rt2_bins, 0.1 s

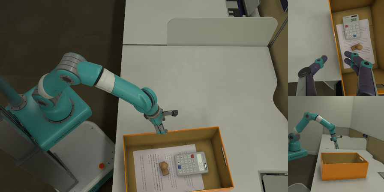R 324 -423 228, 24 -25 -94, -72 -70 0, 39, tips 0 -28 122, 10 26 123, -10 26 123. Camera -31 -682 1247, 34 35 -87, 72 -70 -1

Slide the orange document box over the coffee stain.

0 127 131 138 128 128 128 122 128 127 128 128 128 128 128 129 128
